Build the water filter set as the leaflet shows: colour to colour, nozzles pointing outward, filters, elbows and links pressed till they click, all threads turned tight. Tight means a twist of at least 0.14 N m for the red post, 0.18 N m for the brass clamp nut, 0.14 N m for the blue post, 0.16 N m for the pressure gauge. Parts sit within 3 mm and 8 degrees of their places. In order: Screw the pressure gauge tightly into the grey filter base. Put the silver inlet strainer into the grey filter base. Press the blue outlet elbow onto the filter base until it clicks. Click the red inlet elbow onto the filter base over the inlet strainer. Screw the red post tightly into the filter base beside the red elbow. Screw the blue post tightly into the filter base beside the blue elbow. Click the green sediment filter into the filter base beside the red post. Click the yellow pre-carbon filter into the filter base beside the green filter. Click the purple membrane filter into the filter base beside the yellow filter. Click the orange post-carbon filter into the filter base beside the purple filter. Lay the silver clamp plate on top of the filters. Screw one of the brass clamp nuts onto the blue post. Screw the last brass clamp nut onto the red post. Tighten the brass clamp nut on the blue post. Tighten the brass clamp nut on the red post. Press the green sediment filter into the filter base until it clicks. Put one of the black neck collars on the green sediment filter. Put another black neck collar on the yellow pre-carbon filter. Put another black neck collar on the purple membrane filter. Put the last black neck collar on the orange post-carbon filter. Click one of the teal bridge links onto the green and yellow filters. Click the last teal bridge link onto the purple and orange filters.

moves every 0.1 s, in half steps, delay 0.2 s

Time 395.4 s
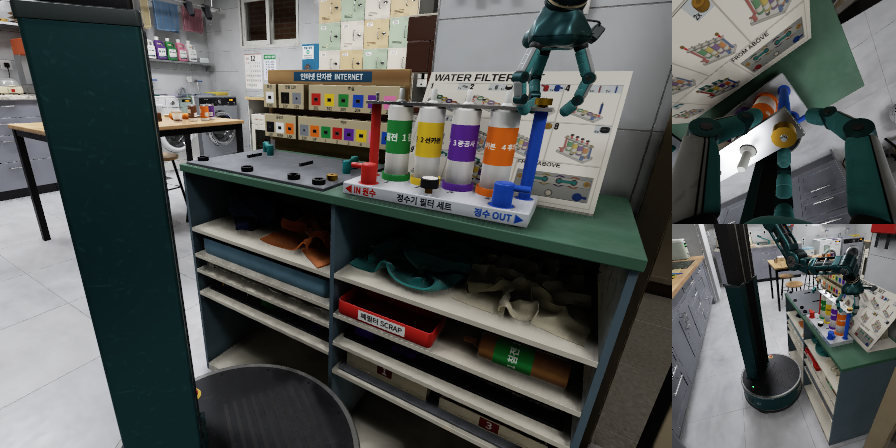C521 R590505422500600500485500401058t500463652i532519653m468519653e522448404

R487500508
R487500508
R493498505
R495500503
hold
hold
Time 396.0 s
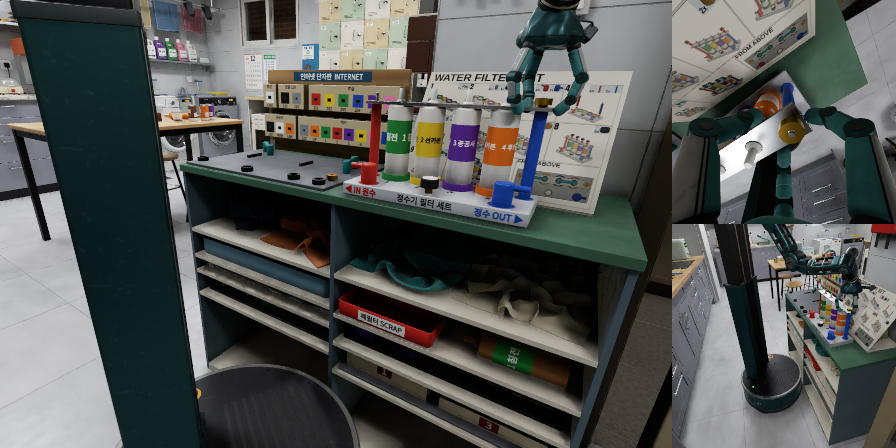C521 R588505423500600500485500401058t500463652i532519653m468519653e520450404

R502500498
R509500493
R516498490
R513498492
hold
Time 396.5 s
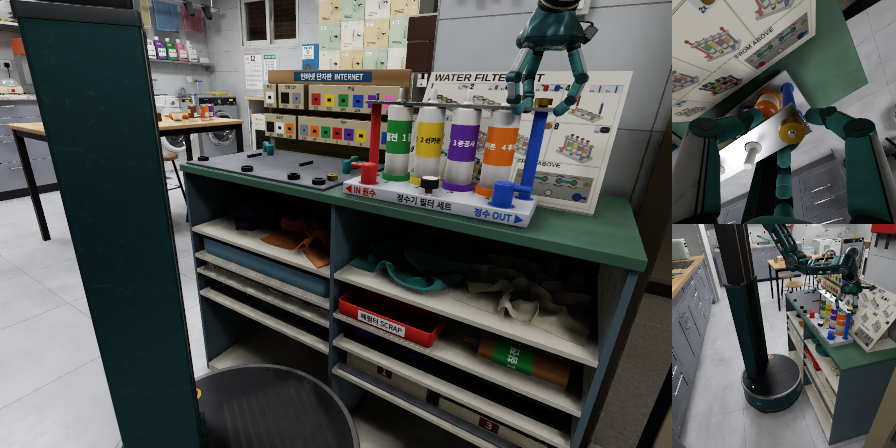C521 R589506423500600500485500401058t500463652i533519653m468519653e520449404

hold
hold
hold
hold
hold
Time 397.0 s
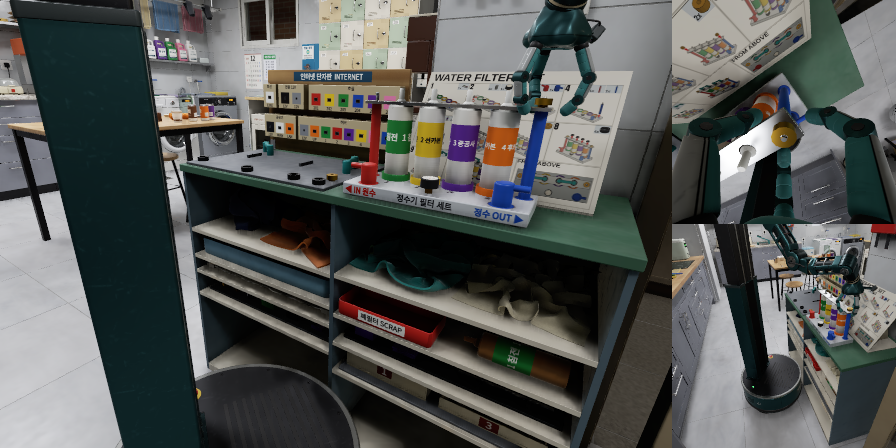C521 R590505422500600500485500401058t500463652i533519653m468519653e522448404

hold
R502500502
R500500500
R498500498
R497500495
R498500498
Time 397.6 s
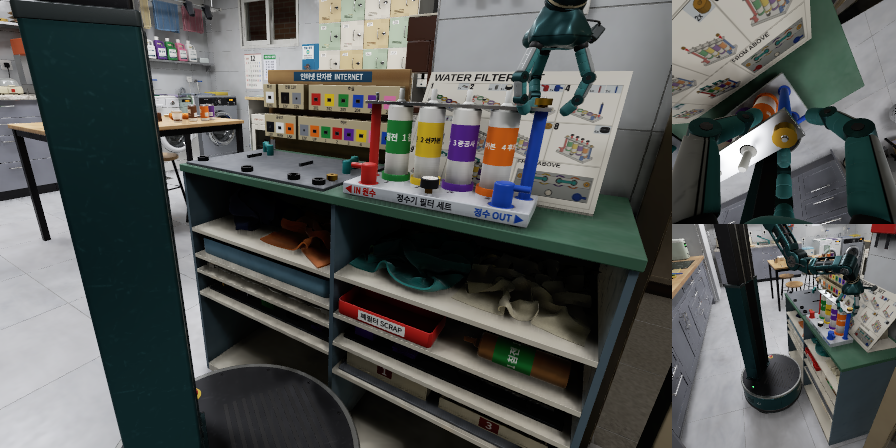C521 R590505422500600500485500401058t500463652i533519653m468519653e522448404

hold
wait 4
R502496502
R502492502
R502486502
R500480502500494500500t500503500i497498500m503498500
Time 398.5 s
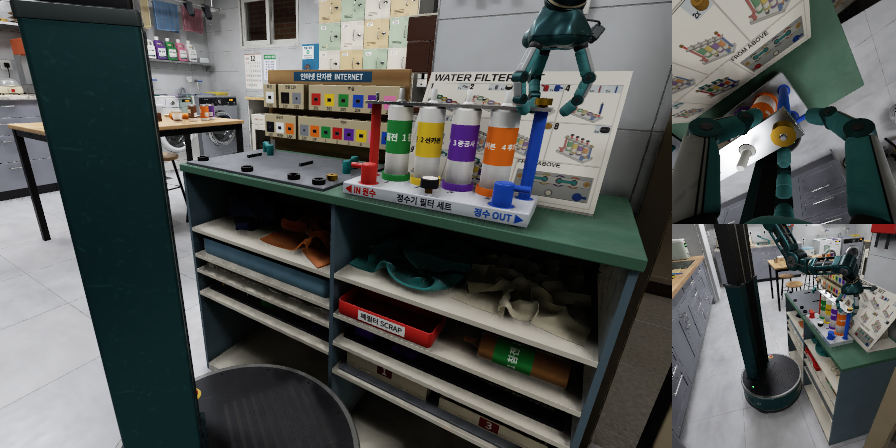C521 R590505421500600500485500401058t500463652i533519653m468519653e522448403

R502484500500462500500t500508500i492495500m508495500
R504494501500426500500t500512500i489494500m511494500
R506500501500408500500t500512500i489494500m511494500
R504500501500412502500t500506500i495497499m505497499
R502500502500444502500t500507498i491495496m509495496
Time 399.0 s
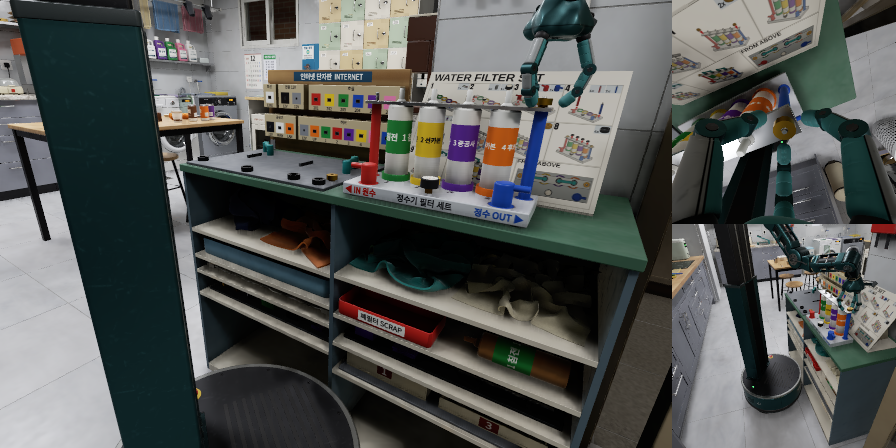C521 R591502422500600500511500401043t500470653i526515653m474515653e527444404

R500498502500478500500t500502500i498499500m502499500
Rt500503499i497498499m503498499
Rt500509497i490494496m511493495
Rt500512494i486492492m515491491
Rt500509496i488493494m512493494
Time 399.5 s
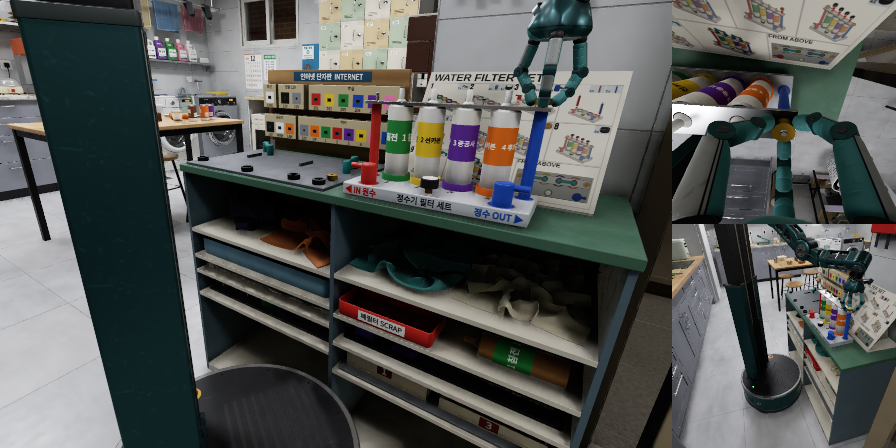C521 R591502422500600500551500414026t500479652i518510652m482511652e535435405

Rt500510495i485492492m514492492
R500500500500508500500t500513494i483490490m517490491
R500500498500550500500
R500500498500596500500
R500500498500620500500t500514493i482490489m518490489
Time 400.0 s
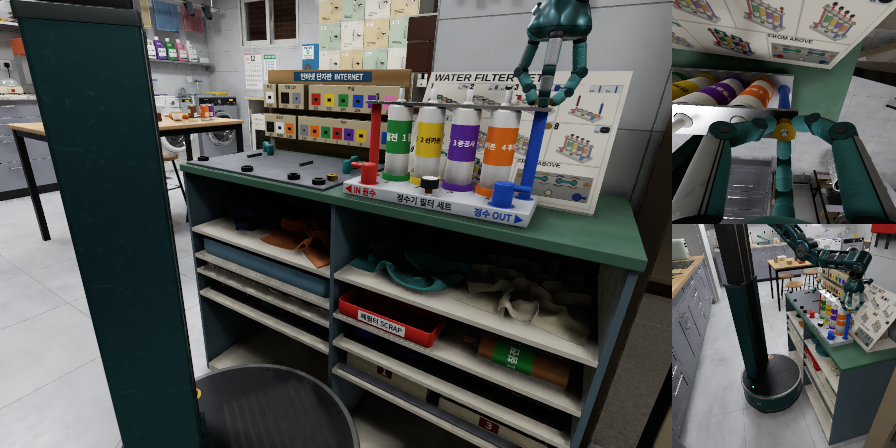C521 R591502422500600500550500413021t500481651i516509651m484509651e534436405

R500500500500624500500t500516492i479488487m521488487
R500500500498624498500t500518490i477487485m523487485
R500500500498622498500t500515493i481489489m519489489
R498498500500624498500t500505498i493496497m507496497
R500498500500608498500t500499500i501500500m499500500
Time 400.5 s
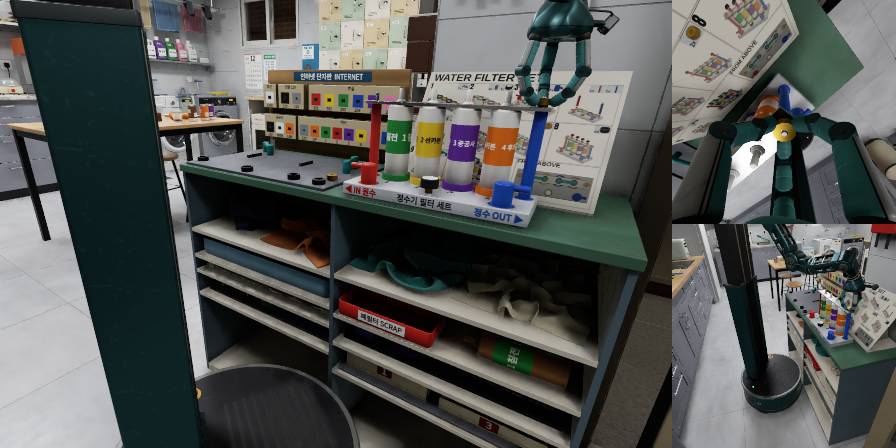C521 R591502422499600499454499411021t500481651i516509651m484509651e518451405

R500500500500524500500t500498500m499501500
R498500500500434500500t500498500i501501500m499501500
R498502498500386502500t500498500i501501500m498501500
R502500498502376500500t500498500
R502500500502376500500
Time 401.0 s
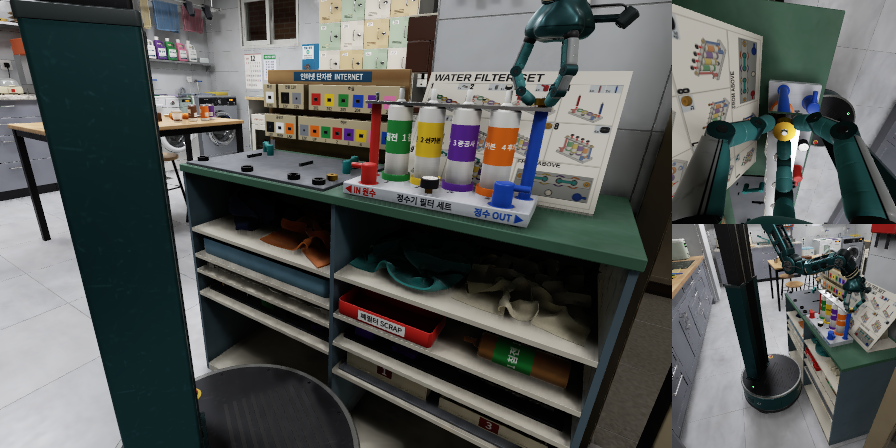C521 R591502422500600499421499439026t500479651i518510651m482510651e512454406

R502500500502376500500t500498501i500500501m500500501
R502498500500376500500t500498501i498499501m502499501
R502498502500384500500
R500498502502426500500t500503500i497498499m503498499
R500498502502480502500t500511496i488493494m512493494
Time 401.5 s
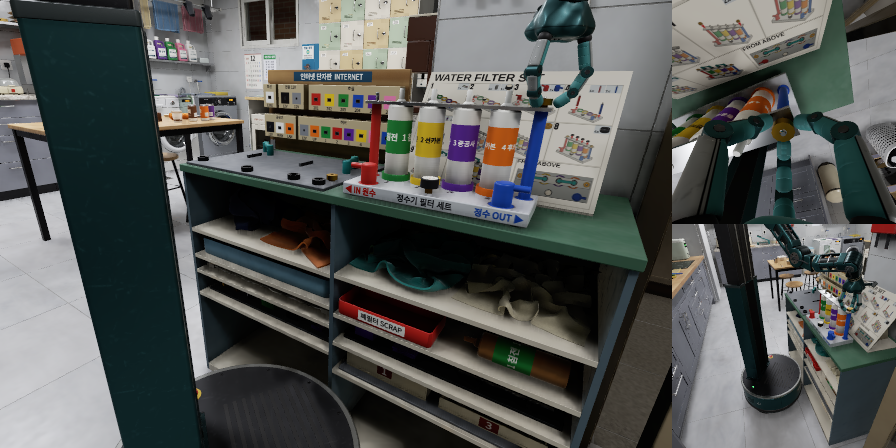C521 R591502421500600499520499402029t500476652i519511652m481511652e529442404

R500500498500546500500t500519492i479488487m522487487
R500500500498596500500t500521489i474485482m527484482
R498498500498620500500t500516492i478488486m523487485
R500498500500622498500t500518491i476486484m524486484
R500498500500624498500t500519490i474485482m525485482
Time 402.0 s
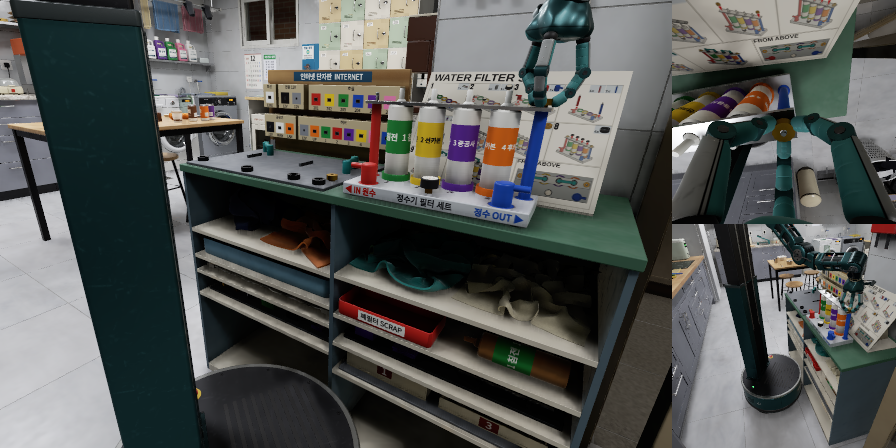C521 R591502422500600499519499402021t500481651i516509651m484509651e529442404

R500498500500624498500t500514493i480489488m520489488
R498498500500624498500t500505498i493496497m507496497
R498498500500608498500t500499500i501500500m499500500
R497500504500526500500t500498500i502501500
R500500502500436500500t500499500i502501500m499501500
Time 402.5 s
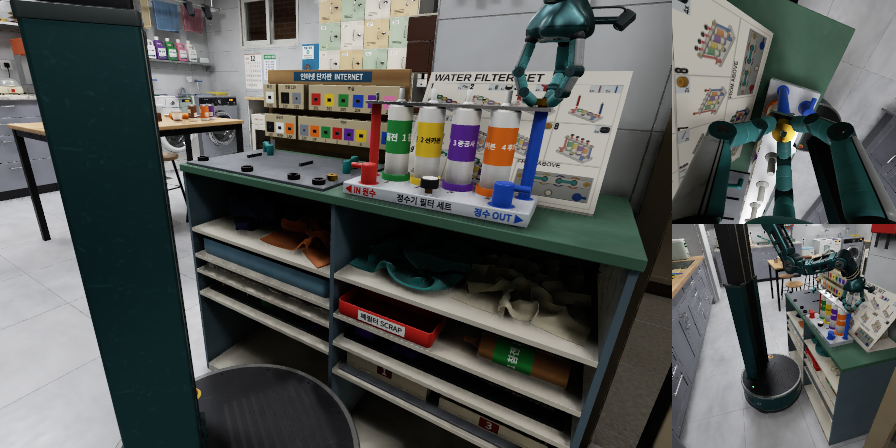C521 R591502421500600499421499439021t500481651i515509651m483510652e512454406

R500502500500386502500t500498500i502501500m499501500
R502502500500376500500m498501500
R502500500502376500500t500498500i501501500
R502498500502376500500t500500501i499500501m502499501
R500498500500376500500t500502501i497499501
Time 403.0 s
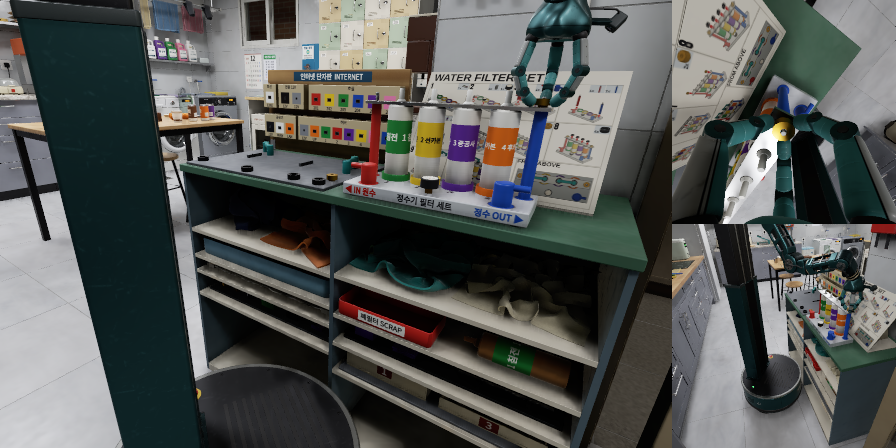C521 R591502422500600499455499411028t500477651i519511652m481511652e517451405

R500500502500384500500t500503501
R500498502502426502500i499500500m501499500
Rt500504498i493496496m508495496
R500500500500496500500t500511495i484491491m517490491
Rt500512494i482490490m518489489
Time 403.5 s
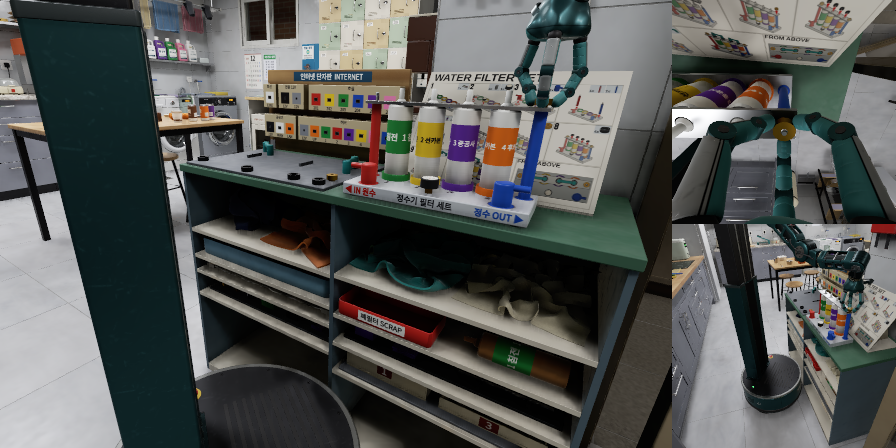C521 R591502422500600500549500413026t500479653i518511653m482510653e534436405

Rt500515492i478487486m522487486
R500498502500504500500t500514493i479488488m521488487
R500498502500522500500t500519490i474485482m526485482
R500498502500544500500t500522487i470483478m530483477
R500498502500556500500t500525485i468481475m533481474
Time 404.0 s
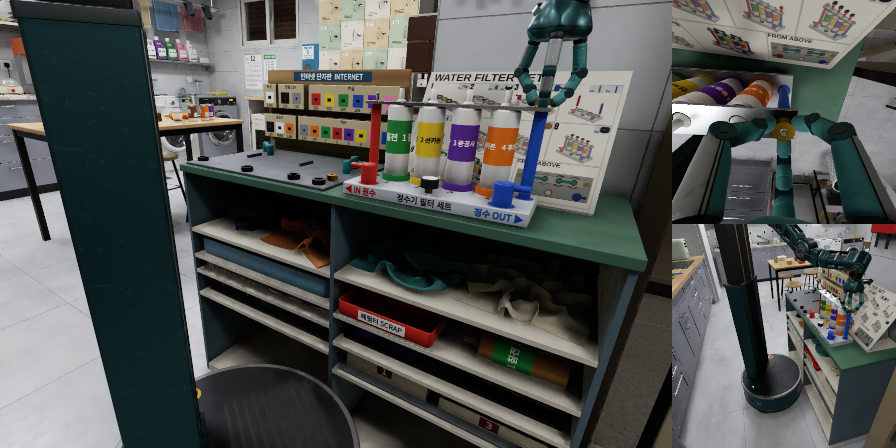C521 R591502422500600500550500414021t500481651i516509652m484509652e535436405

R500498502500560500500i469482476
R499498504500560498500
R501498504500556498500m531482475
R502498502500536500500
R504498501500516500500t500523486i467480475
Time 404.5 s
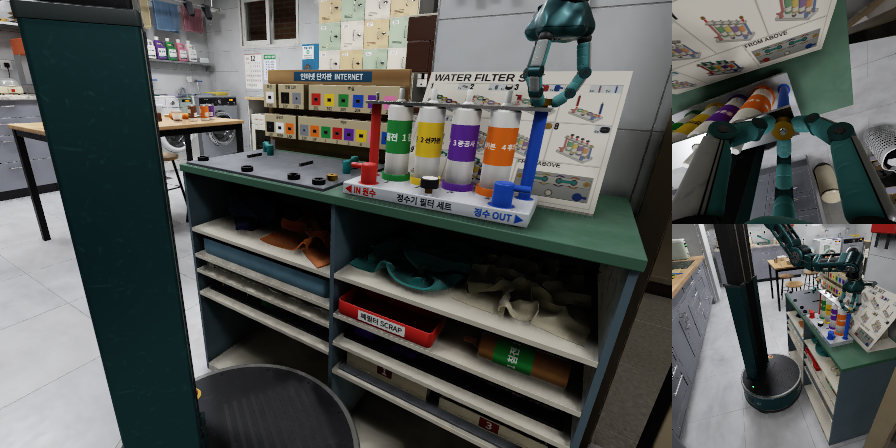C521 R591502421499600500508500400020t500481651i516509651m485508651e527444404

hold
hold
R500500500500500500500
hold
hold
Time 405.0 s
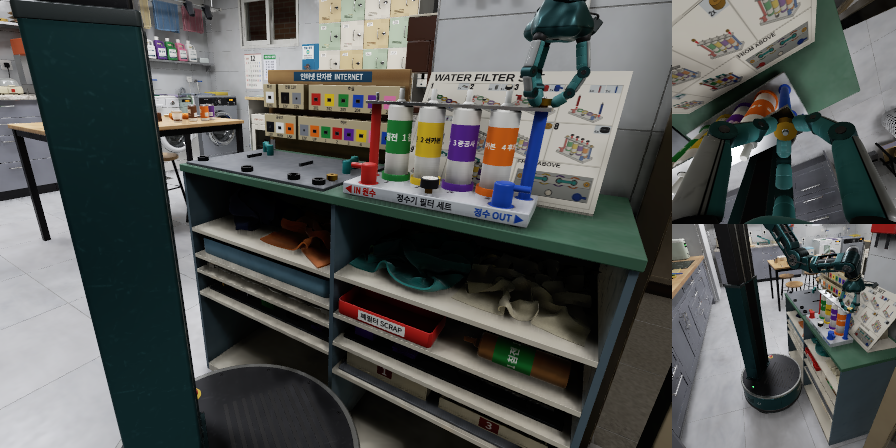C521 R591502422499600500493500400019t500482650i517510651m486508651e524446404

hold
R500500500500500500500
hold
hold
hold
Rt500521488i468480476m530484478
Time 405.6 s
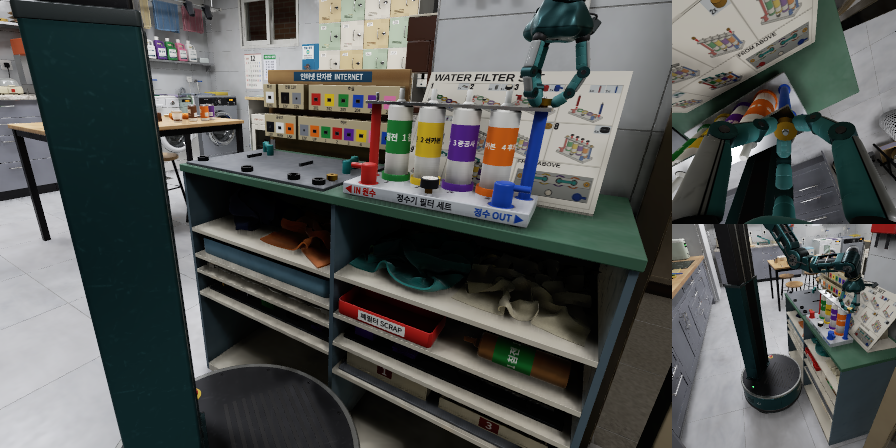C521 R591502422499600499494499400019t500483650i517510652m486508651e524446404

R502498498500504500500t500510495i483490491m516491491
R504498499500506500500t500499500i499500500m501500500
Ri501500500m499500500
Rt500499500i501501500m499501500
R502500498t500499499i501501499m499500499
Rt500498499i502501499m499501499
Ri502501500
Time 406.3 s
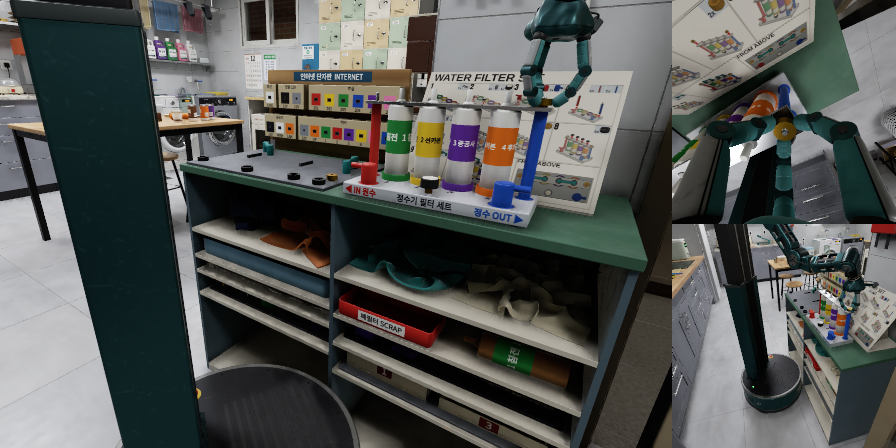C521 R591502422499600499492499400025t500480651i519511652m483510652e524446404

Rt500499500
R500500500502502498500
R500500500502514498500
R498500500500522500500t500501500
R498500502500518500500t500502500
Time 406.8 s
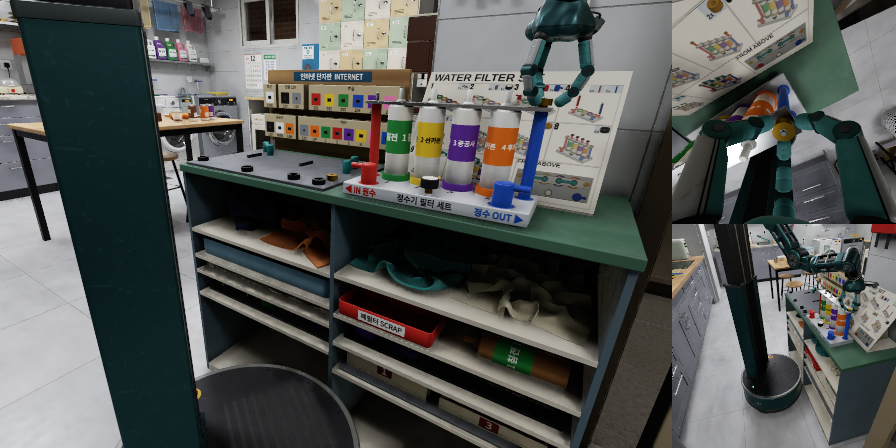C521 R591502422500600500491500400029t500478650i521512652m482511651e524446404

R500500502
hold
hold
hold
hold
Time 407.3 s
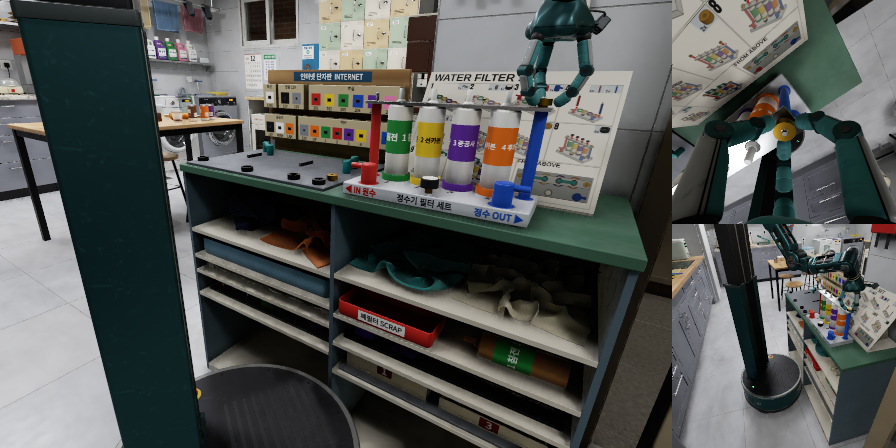C521 R591502422500600500480500402028t500479650i521512652m482511651e522448404

hold
R500500498498538502500
R500500498498578502500
R498500500500596500500
R498500502500596498500t500495502i499499501m498501501
R500500502500596498500i497498501m498501501
R500500500500590498500
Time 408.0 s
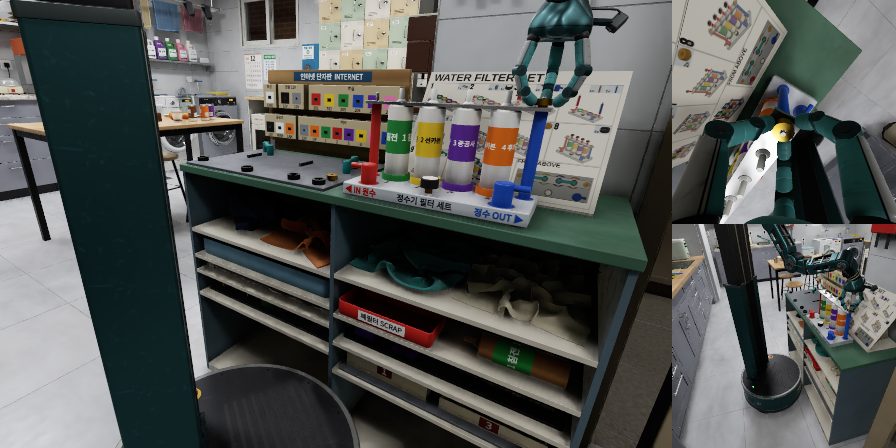C521 R591502422499600500440499420028t500479650i521512652m481511651e516452405

R502500502500558498500i495497500
R500500502500524500500i495497499
Ri498499499
Rt500515494i480489488m519489490
Rt500530484i465480471m535480474
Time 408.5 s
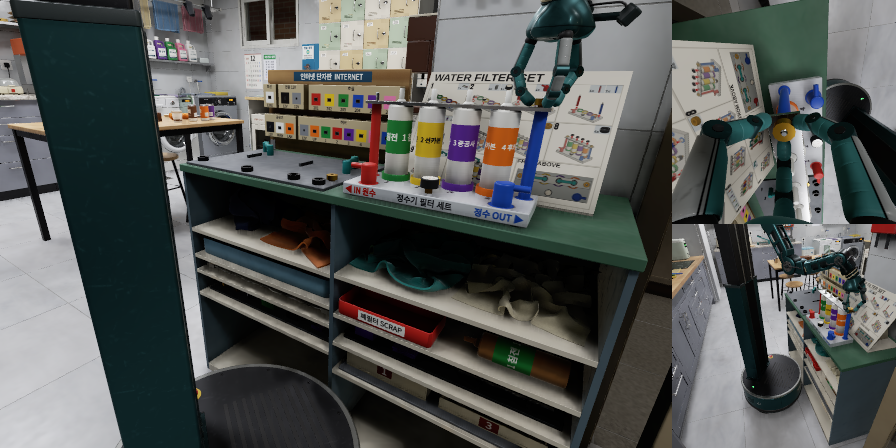C521 R591502422500600500405500469030t500474652i518510653m480512652e510456408

R502500502500496500500t500536476i457475456m542476460
R502498502500476500500i459476458m540477462
R504496503500456500500i459476459
R504496503500444500500i460477460m539478464
R504496503500442500500
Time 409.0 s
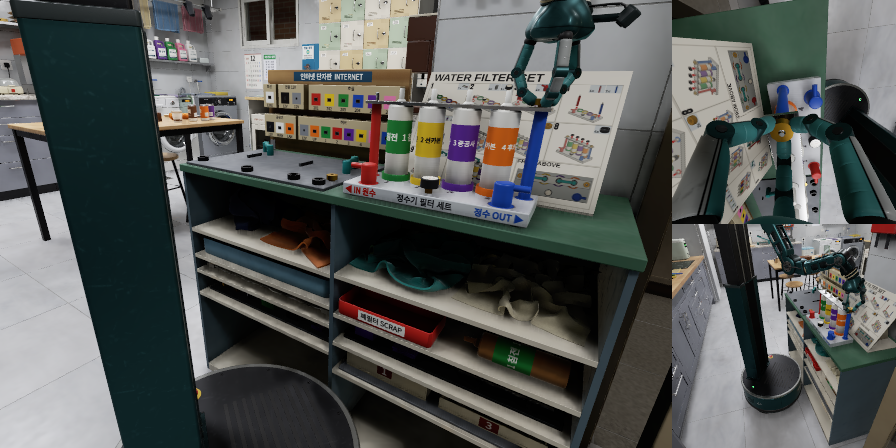C521 R591502421500600500407500463019t500480650i514508651m485509650e510456408

R502496502502442500500
R501498504502442500500
R501498504500440500500
R501496504500440500500
R501498504502442500500
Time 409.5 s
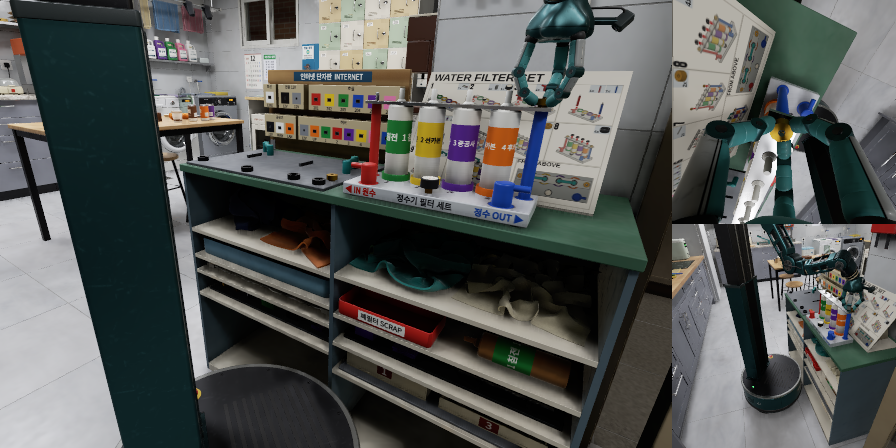C521 R591502421499600500435499424019t500480650i514508651m485509650e514453405

R499498504502442500500
R499496504500442500500
R499498504500446500500t500526485i467481473m532482475
R499498504502464500500t500509496i487492493m512493494
Rt500499500i500500501m500500501
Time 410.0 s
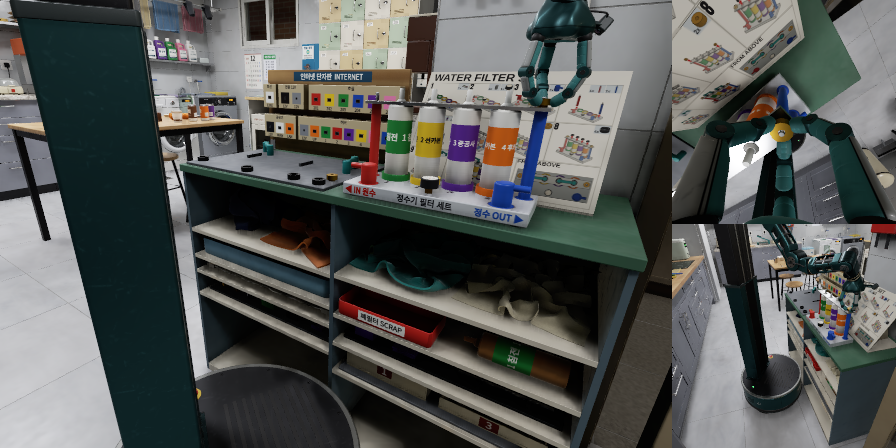C521 R591502421500600499481499402019t500480650i514508651m485509650e522448404

Rt500499500i501500500m499500500
R497500504500506502500t500499499i501500499m499500499
R497500504500544502500t500499500
R500500502498586500500t500499500
R498500502500608500500
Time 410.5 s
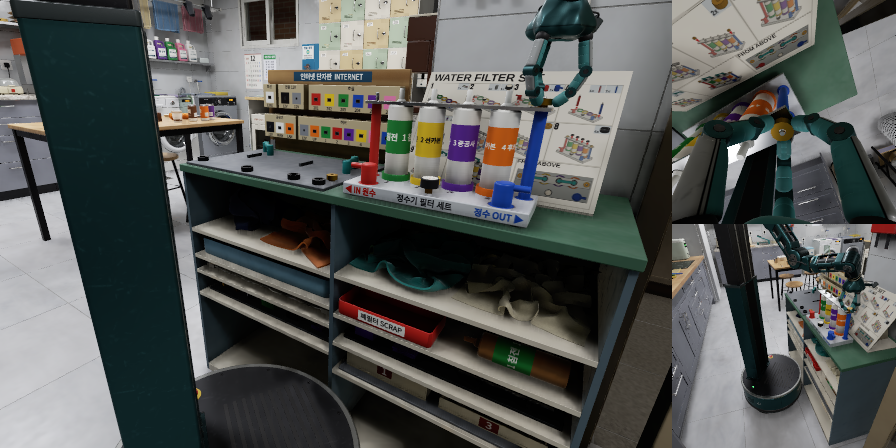C521 R591502422500600500495500400024t500478650i517510652m483510651e525446404

R498500502500614498500t500498502i502501501m497502502
R498500502500614498500t500500502i502501501
R500500502500606498500t500501502
R502500500500566498500t500503501
R502500500500526500500t500505500
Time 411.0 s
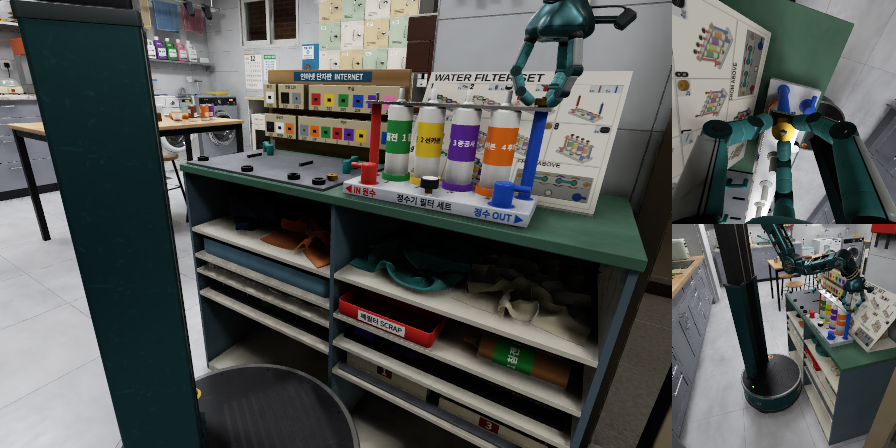C521 R591502422499600500419500442029t500476652i518510652m480512652e512455406

R500500500t500505500
Rt500505500
Rt500508497i490494496m510494496
R498500500498496500500t500522487i472484482m529483482
R498500500498478500500t500534475i460477464m541477465
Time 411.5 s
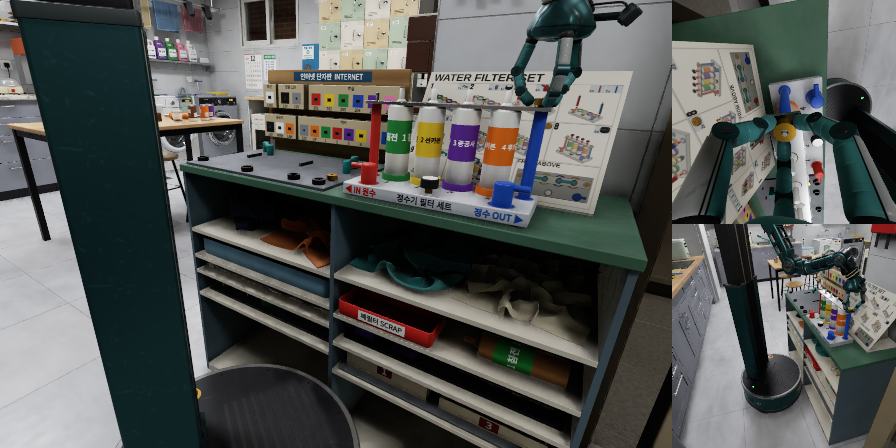C521 R591502422500600500405500469027t500481653i519511652m479512652e510456408

R498500500500456500500t500537472i458476459m541476461
R496498499502444502500t500535473m540477462
R496498499500442500500t500534474
R496498499500442500500i460477461
R496498499500442500500t500534475
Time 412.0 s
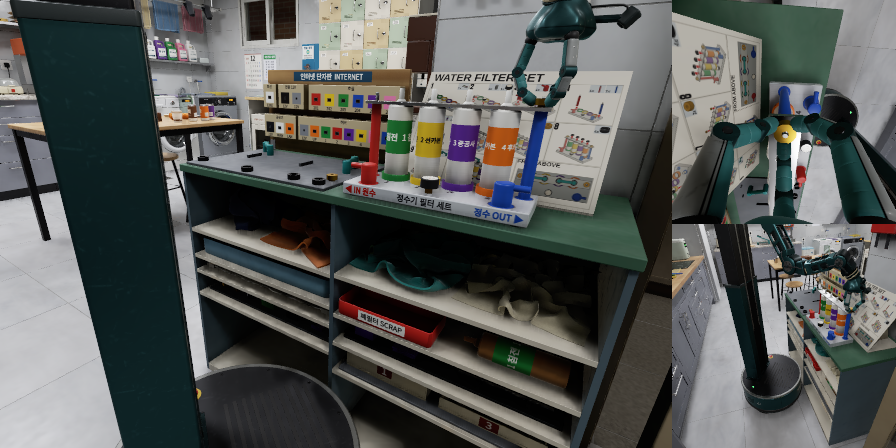C521 R592502422500600500416500446019t500484651i515509651m483510651e512455407

R496498499502442502500
R494498499502442502500
R496498497500442500500
R494498497500444500500
R496498497500444500500m541476461
